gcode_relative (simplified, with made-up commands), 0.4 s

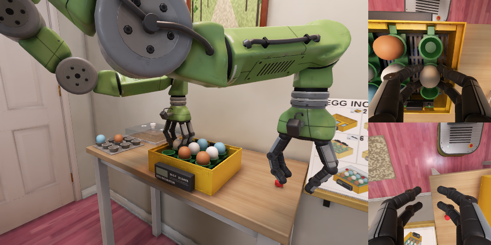R 396 -338 126, 0 0 -100, 0 100 0, 31, tips 18 -24 147, 18 23 147, -18 24 147, -18 -24 147. L 453 71 90, 0 0 -100, -10 100 0, 25, tips 18 21 146, 18 -20 145, -18 -20 146, -18 21 145. Base. Camera -21 -409 320, 71 67 -21, 69 -73 0

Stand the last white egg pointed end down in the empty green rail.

T1 G91 G1 X0.0 Y0.0 Z0.0 A0.0 B0.0 C0.0 S31.3
T2 G91 G1 X0.0 Y0.0 Z0.0 A0.0 B0.0 C0.0 S31.3
T2 M100 (thumb) 0.1 4.7 0.6
T2 M100 (index) 0.0 -5.2 0.6
T2 M100 (middle) 0.0 -5.3 0.7
T2 M100 (ring) 0.0 5.3 0.7
